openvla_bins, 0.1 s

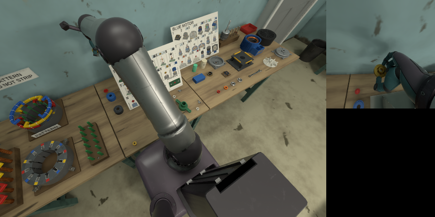R -368 -319 749, -27 50 82, -9 -86 49, 24, tips 16 20 106, 16 74 108, 6 45 65, -10 42 57, -22 42 52. Base. Head -31 60. Camera 779, 0 -50 -87

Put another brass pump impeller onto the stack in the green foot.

132 126 120 128 120 115 25 128 128 128 128 128 128 128 128 128 128 128 128 128 128 128 128 128 128 128 128
